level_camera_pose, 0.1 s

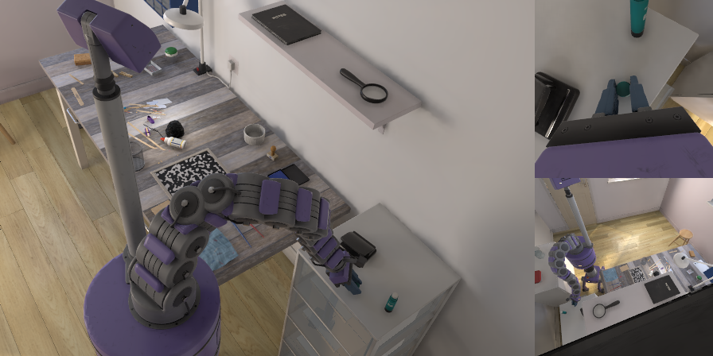R 367 1380 839, 60 79 -13, -19 -1 -98, 24. Base. Camera 1538, 5 73 68, 100 -6 0
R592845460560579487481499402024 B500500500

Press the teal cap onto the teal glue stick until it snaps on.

R593838459561578487481499402000
